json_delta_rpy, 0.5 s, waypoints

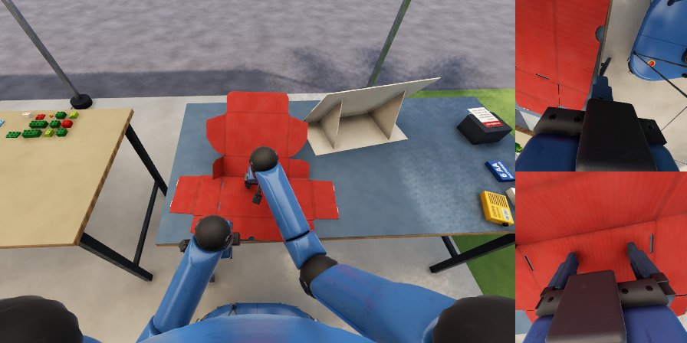R 552 -20 798, 26 -1 -97, -4 -100 0, 93. L 337 92 807, 23 -1 -97, -97 -2 -23, 0. Base. Head 0 54. Camera 99 -1 1502, 59 0 -81, 0 -100 0

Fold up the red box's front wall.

{"right": {"position": {"x": 0.1, "y": 0.2, "z": -11.9}, "rotation": {"roll": -0.3, "pitch": 0.3, "yaw": 0.0}, "grip": 1.00}, "left": {"position": {"x": 2.0, "y": 0.0, "z": -2.0}, "rotation": {"roll": 0.0, "pitch": 0.5, "yaw": 0.1}}, "base": {"forward": -0.1, "left": 0.0, "turn_left": 0.0}, "head": {"pan": 0.1, "tilt": 0.0}}
